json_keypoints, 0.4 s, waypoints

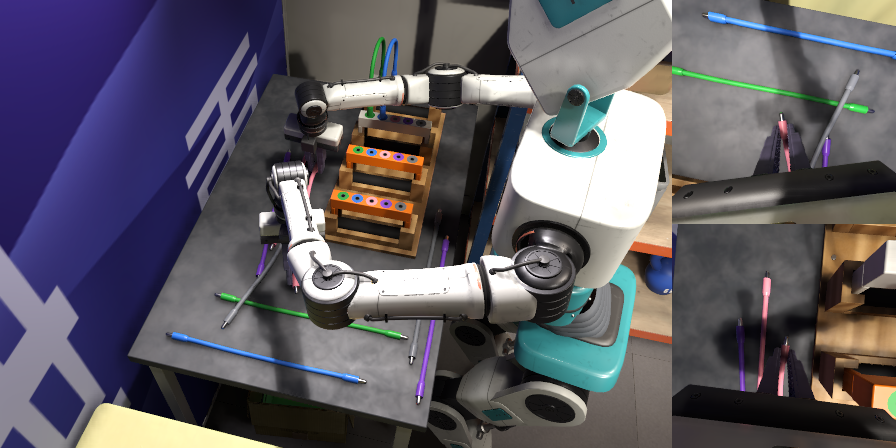R 610 -142 31, 7 -19 -98, -99 -12 -4, 13. L 505 181 32, -8 18 -98, 86 50 2, 13. Base. Camera 111 833 1120, 27 -58 -77, -91 -42 0
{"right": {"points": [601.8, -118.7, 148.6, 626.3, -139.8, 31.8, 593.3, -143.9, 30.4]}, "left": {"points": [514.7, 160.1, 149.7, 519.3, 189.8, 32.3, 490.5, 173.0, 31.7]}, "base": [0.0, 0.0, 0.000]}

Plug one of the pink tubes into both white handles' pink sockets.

{"right": {"points": [604.7, -105.5, 200.7, 648.0, -111.7, 88.5, 629.0, -107.6, 82.8]}, "left": {"points": [538.5, 177.4, 208.4, 567.8, 183.7, 91.8, 552.3, 170.9, 89.0]}, "base": [-0.2, 0.0, 0.000]}
